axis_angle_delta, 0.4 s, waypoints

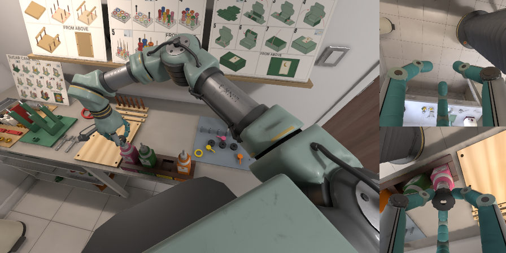R 513 83 215, 0 0 -100, 100 3 0, 33, tips 0 -23 146, 22 13 146, -21 13 146. L 269 426 584, 0 0 -100, 5 -100 0, 40, tips 0 28 146, 24 -14 146, -24 -14 146. Head -25 50. Camera 95 -30 691, 58 -28 -77, -43 -90 0

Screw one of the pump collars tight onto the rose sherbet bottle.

right position: 0.0 0.0 -1.1; rotation: -0.84 -0.42 -0.34 0.2; gripper: 1.8; thumb: 0.0 1.6 -0.7; index: -2.0 -1.3 -1.1; middle: 2.1 -1.3 -1.1
left position: 0.0 0.0 0.0; gripper: 4.0; thumb: 0.0 0.0 0.0; index: 0.0 0.0 0.0; middle: 0.0 0.0 0.0
